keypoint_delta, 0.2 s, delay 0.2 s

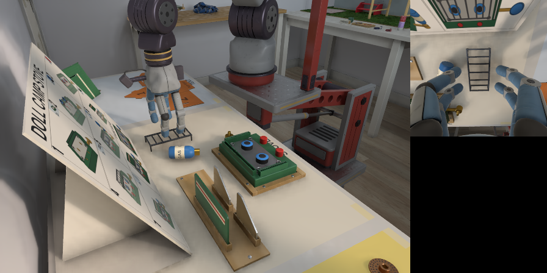R -107 338 640, 1 100 0, -43 0 90, 63, tips 18 -39 146, 18 40 147, -18 40 147, -18 -40 147. Base. Camera 393, -2 51 86, 100 4 0

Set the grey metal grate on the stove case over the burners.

R499532500491500520509500482t500512500i500488500m500488500r500512500 B500500500
